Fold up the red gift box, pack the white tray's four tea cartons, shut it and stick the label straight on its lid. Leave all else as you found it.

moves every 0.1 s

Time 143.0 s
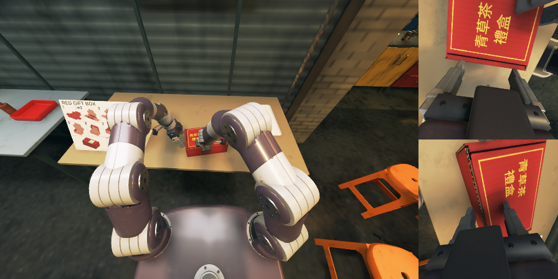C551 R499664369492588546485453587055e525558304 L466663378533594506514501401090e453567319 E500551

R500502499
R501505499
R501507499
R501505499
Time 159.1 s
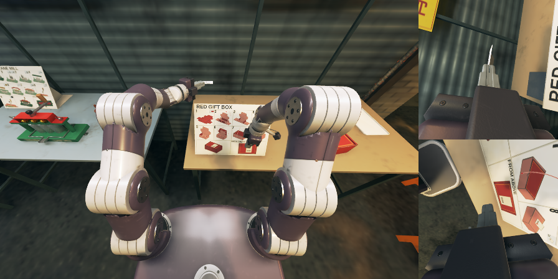C551 R556649356495599509517492598000e556544299 L496596416561516578501598480000e460554310 E500551

B493450507
B492447508
B492443508
B492440509
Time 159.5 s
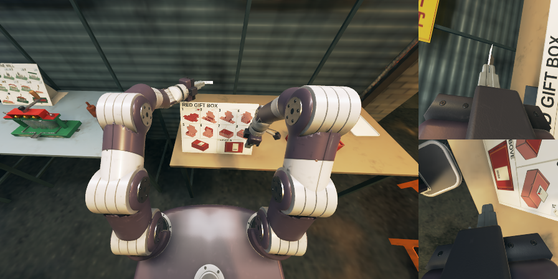C551 R556649356494599509517492598000e555544299 L496596416561516578501598480000e460554309 E500551

B491437509
B490435509
B490433509
B490430510
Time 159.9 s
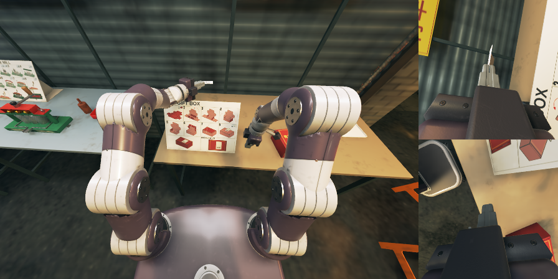C551 R556649356494599509517492598000e555544300 L496596416561516578501598480000e460554310 E500551

B490429510
B490427510
B490426511
B490427511
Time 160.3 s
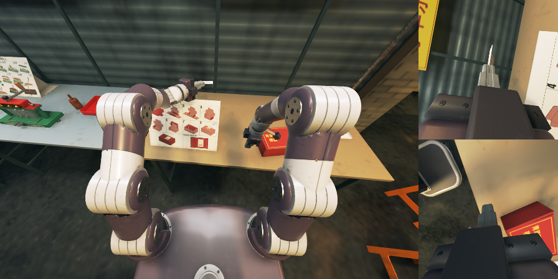C551 R556649356494599509517492598000e554544300 L496596416560516578500598480000e459554310 E500551

B489426510
B489426510
B490429510
B490429510
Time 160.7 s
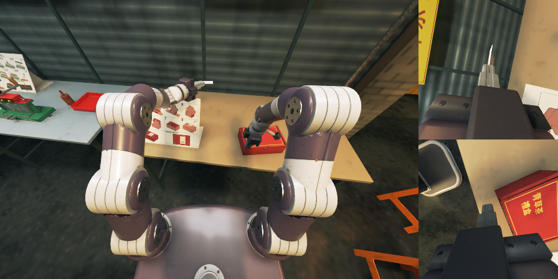C551 R556649356494599509517492598000e555544300 L496596416560516578501598480000e459554310 E500551

B490431510
B491433510
B491434509
B491437508
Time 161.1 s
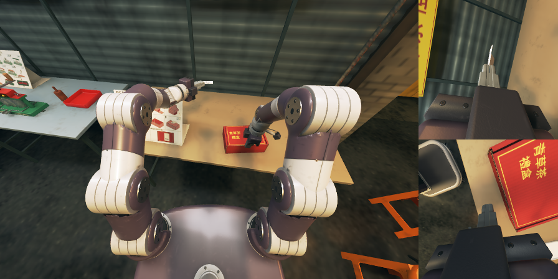C551 R556649356494599509517492598000e555544300 L496596416560516578500598480000e459554310 E500551

B491440509
B492443509
B492448507
B493449507
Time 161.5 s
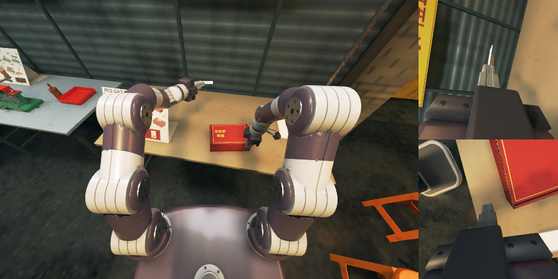C551 R556649356494599509517492598000e554544300 L496596416560516578500598480000e459554310 E500551

B493453507
B494459506
B494463505
B495468504
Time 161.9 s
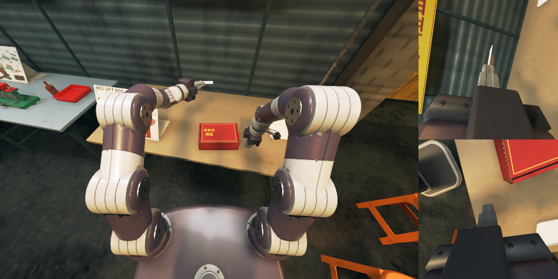C551 R555649356494599509517492598000e554544300 L496596416560516578500598480000e458554310 E500551

B496472504
B497477503
B497482502
B498488502
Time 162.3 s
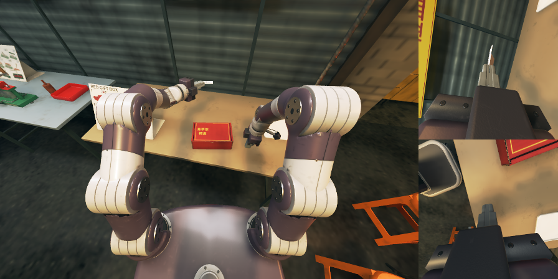C551 R555649356494599509517493598000e554544299 L496596416560516578500598480000e459554309 E500551

B499493502
hold
hold
hold
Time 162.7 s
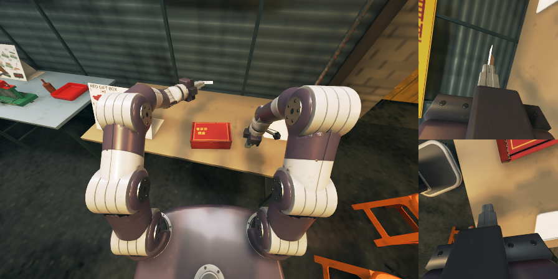C551 R556649356494599509517492598000e555544300 L496596416560516578501598480000e459554310 E500551

hold
hold
R495499510502500501500 L503509491
R489499523503500502500 L505521483499500500500
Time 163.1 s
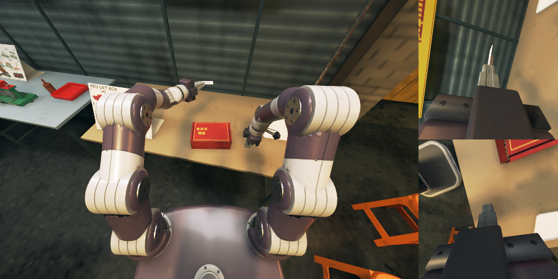C551 R555649358494599510517491598000e554544300 L497597415561516578500598480000e459554309 E500551

R485499533505501503500 L507531477498500500500
R482498541506501504500 L510538472497500500500
R481498544507501505500 L511540469497501500500
R481498544507501505500 L511541469498501500500
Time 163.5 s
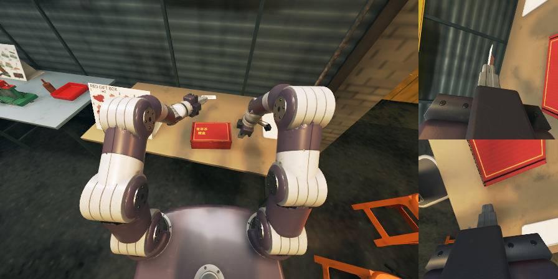C551 R548649374489598517518486597000e553550309 L500613404560519577501597476000e461555307 E500551

R480498544507501505500 L511542469498501500500
R480498544508501505500 L511541469497501501500
R481498544508501505500 L511540469497500501500
R481497543507501504500 L511539470498500500500
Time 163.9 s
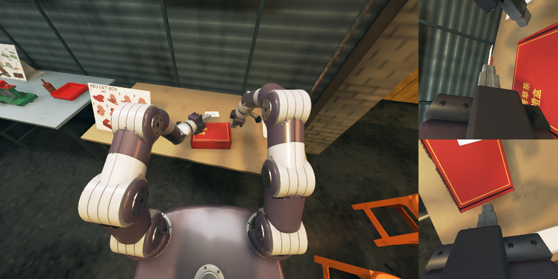C551 R540648393483595526521478595000e551558318 L505631390561522577500596473000e465560308 E500551

R483497537506501504500 L509534474498501500500
R487498528506501503500 L507526480498501500500
R493498515504500502500 L504514488
R498498504502500501500
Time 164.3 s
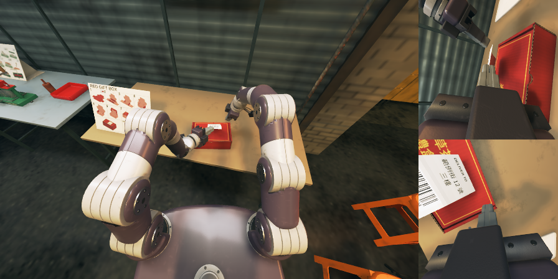C551 R535648405480593532523473594000e549565324 L508643382561524576500596470000e468566310 E500551

hold
hold
R492502500 L500507502
R484505500 L500515504
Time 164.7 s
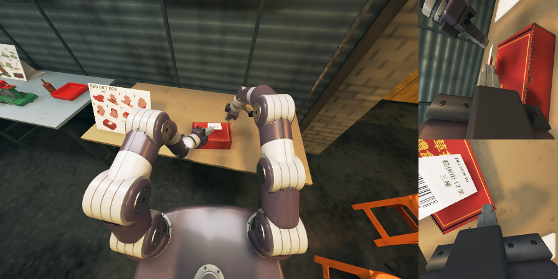C551 R533648406479592533523472593000e548565325 L508644382561524575500596471000e468567312 E500551

R478508499 L499518504500501500500
R474509498 L499517504
R471510498 L500516501
R472509498 L500515498501500500500
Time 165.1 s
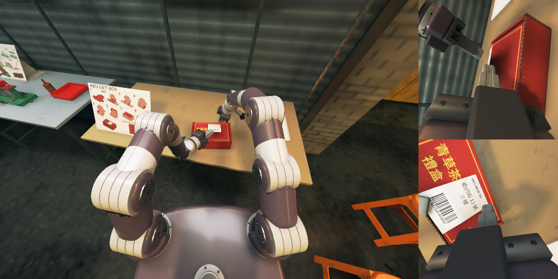C551 R522653406479592533523472593000e542567325 L508652384562524575499596471000e468574316 E500551

R476507498 L500513496503500500500
R482508498 L500511496504500500500
R490512499 L500507497503500500500
R497516499 L500505498
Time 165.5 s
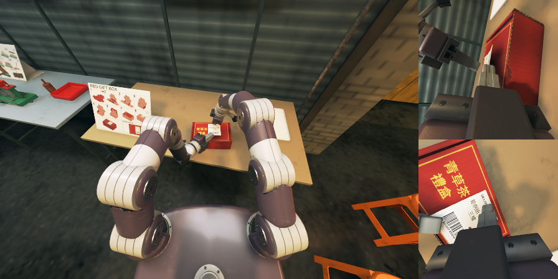C551 R514657406479592533523472593000e538571327 L508657383562520576499597475000e469579319 E500551

R500515499
R501512499
R501508499
R501508499 L500500498500500500500
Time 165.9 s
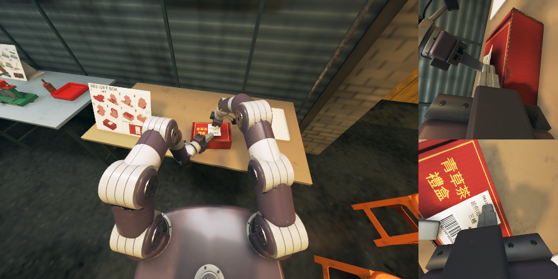C551 R514661406479592534523471593000e538572328 L508658384562520576499597475000e469580320 E500551

hold
hold
hold
L500500500
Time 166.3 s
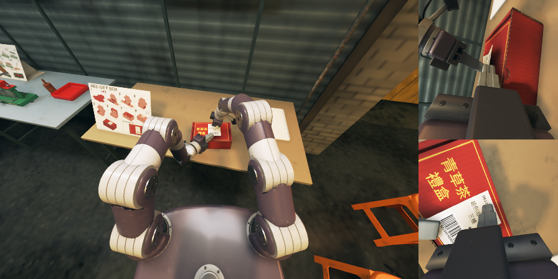C551 R514661406479592533523471593000e538573328 L509658384562520576499597475000e469580320 E500551

hold
L500499500
hold
L500499500500500500510
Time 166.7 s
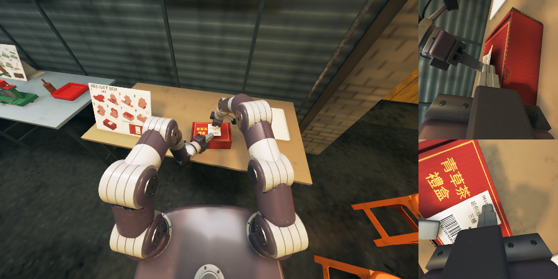C551 R514661407479592534523471593000e538573329 L509658384562520576499597475000e469581320 E500551

hold
R501508499
hold
L501499499
R501507499 L501497498
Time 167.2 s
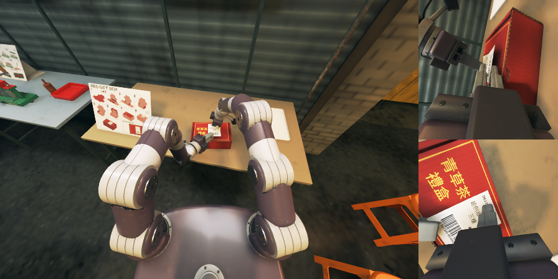C551 R514661407479592534523471593000e538573329 L508658384562520576499597475010e469580320 E500551

R501506499 L500496494
L500498485
R501503499 L496494474500500500511
R501498498 L486484463
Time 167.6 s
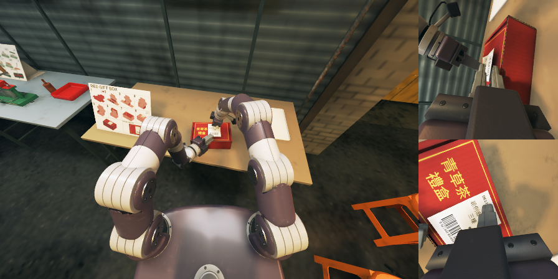C551 R514661406479592533523472593000e538573328 L508656377562520576499597475021e469578317 E500551

R501493491 L474475460499500500524
R500492476 L463473466498500500500
R500497470 L458475473498501500514
R500507480 L461479480498501499500
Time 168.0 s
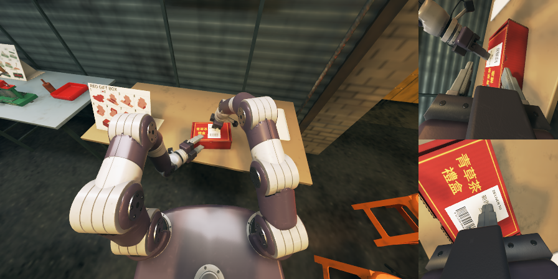C551 R514659398479592533523471593000e538566323 L493646362562522576499596472060e457565306 E500551

R500512493 L472486488498500499500
R501509499 L487493496
R501503499 L497498500
R501497498
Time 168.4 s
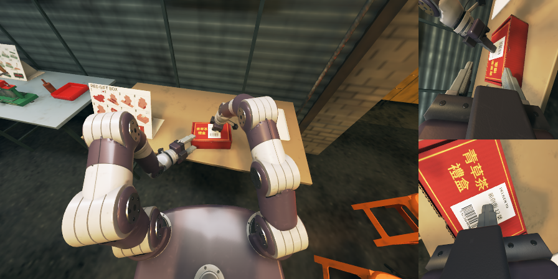C551 R514661397479592533523471593000e538566324 L486642359562523575500596471060e452561303 E500551

R501493491
R500492476
R500497470
R500507480
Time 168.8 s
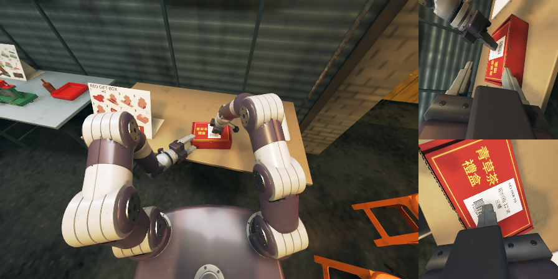C551 R514659389479592533523471593000e538561318 L486642359562523575500596471060e452561302 E500551

R500512492
R501508498
R501502499
R501495498
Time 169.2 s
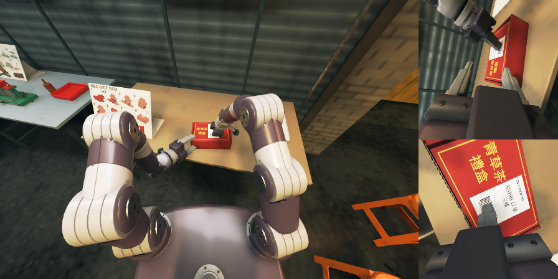C551 R514661387479592533523471593000e538561318 L486642359562523575500596471060e452561303 E500551

R503483494499500500510
R510467484
R520461474500500500519
R530467469
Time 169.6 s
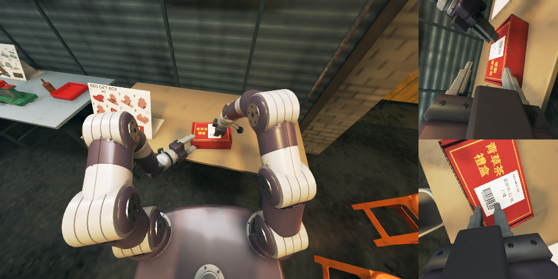C551 R518650381479592533523472593028e541552309 L486642359562523575500596471060e452561302 E500551

R538475468500500500520
R542480469
R540484471499500500512
R533487474
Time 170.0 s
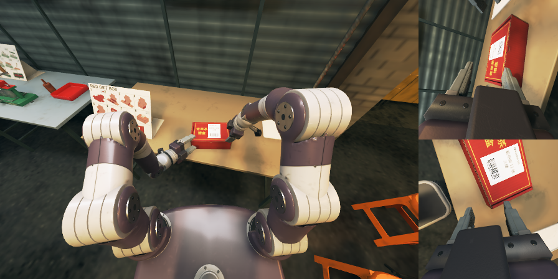C551 R534641368478592533523472593060e550543296 L485642359562523575500596471060e451561303 E500551

R524490481
R512495490
hold
hold
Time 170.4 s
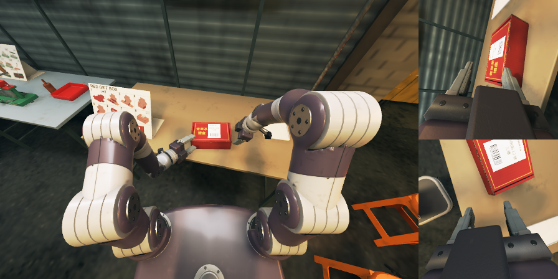C551 R541639363478592533523472593060e552541291 L485642359562523575500596471060e451561303 E500551

hold
hold
hold
hold
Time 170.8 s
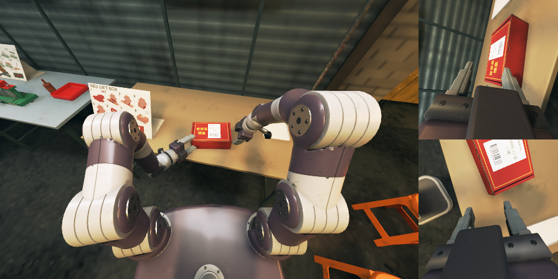C551 R541639363479592533523472593060e552541291 L485642359562523575500596471060e451561303 E500551

hold
hold
hold
hold
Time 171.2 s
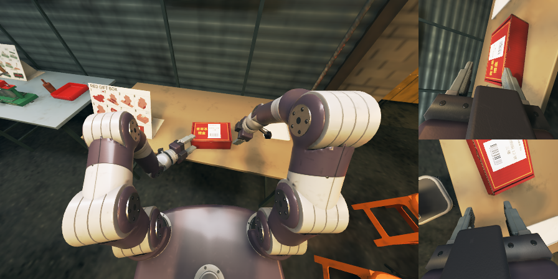C551 R541639363479592533523472593060e552541291 L485642359562523575500596471060e451561303 E500551

done
